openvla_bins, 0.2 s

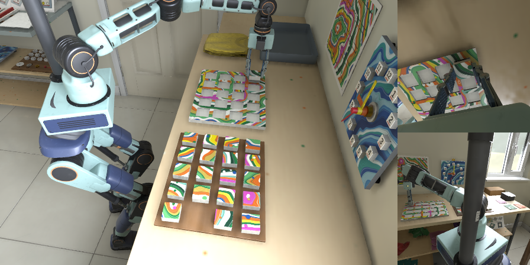R 245 -264 1194, 1 71 71, 99 11 -12, 47. Camera 712, -1 -71 -70

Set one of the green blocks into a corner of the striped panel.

128 134 134 128 128 128 72
